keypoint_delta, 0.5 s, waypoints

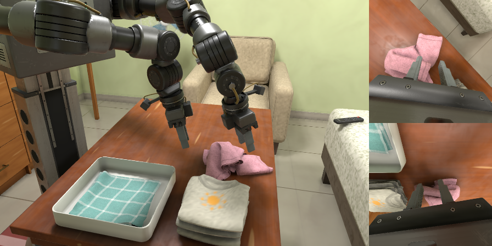R 0 417 741, 25 97 -3, 1 3 100, 36. L 176 413 715, 31 95 9, 30 -1 -95, 40. Camera 510, 0 44 90, 100 0 0

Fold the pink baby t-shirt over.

R512516512508496493517496501 L511516495510496503511496503
